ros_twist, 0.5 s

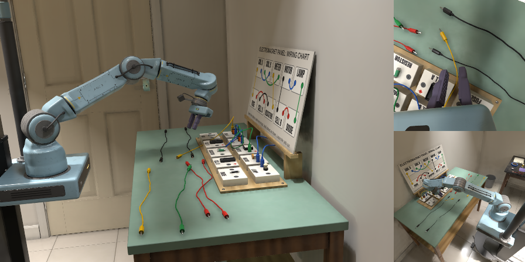R 621 150 905, -45 -33 -83, -60 80 1, 21. Base. Camera 468 -1476 1304, 11 96 -25, 99 -12 -6

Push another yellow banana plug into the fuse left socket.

twist: {linear: {x: -0.107, y: -0.122, z: -0.088}, angular: {x: -0.39, y: 0.40, z: 0.41}}
gripper: {position: 0.021}
cmd_vel: {linear: {x: 0.000, y: 0.000}, angular: {z: 0.000}}
